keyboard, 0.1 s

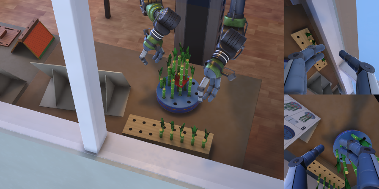R 13 1376 1378, -9 100 3, 87 6 50, 34, tips 0 -26 146, 12 25 146, -12 25 146. L 210 1214 1016, -28 84 -47, -61 -53 -59, 34, tips 0 26 145, 12 -24 146, -12 -25 147. Base. Camera 1602, -1 76 65, 100 2 0

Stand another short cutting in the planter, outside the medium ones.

R> f1 s27 q2 l1 L> x1
